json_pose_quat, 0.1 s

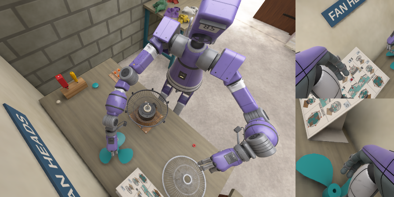R 639 -114 81, 0 0 -100, 81 58 0, 48, tips 15 15 124, 24 78 126, 6 78 125, -10 40 66. L 490 321 381, 24 -16 -96, -80 52 -29, 46, tips 15 -16 124, 24 -77 126, 6 -77 126, -10 -40 66. Base. Camera 718 99 1040, -46 -22 -86, -55 83 8
{"right": {"position": [0.639, -0.114, 0.081], "rotation": [0.001, -0.457, -0.889, 0.000], "gripper": 0.048, "thumb": [0.015, 0.015, 0.124], "index": [0.024, 0.078, 0.126], "middle": [0.006, 0.078, 0.125], "ring": [-0.010, 0.040, 0.066]}, "left": {"position": [0.490, 0.321, 0.381], "rotation": [0.070, -0.470, 0.870, -0.131], "gripper": 0.046, "thumb": [0.015, -0.016, 0.124], "index": [0.024, -0.077, 0.126], "middle": [0.006, -0.077, 0.126], "ring": [-0.010, -0.040, 0.066]}, "base": [0.000, 0.000, 0.000]}

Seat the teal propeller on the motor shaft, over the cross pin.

{"right": {"position": [0.638, -0.114, 0.072], "rotation": [-0.001, -0.451, -0.893, 0.001], "index": [0.023, 0.079, 0.125]}, "left": {"ring": [-0.010, -0.040, 0.065]}}
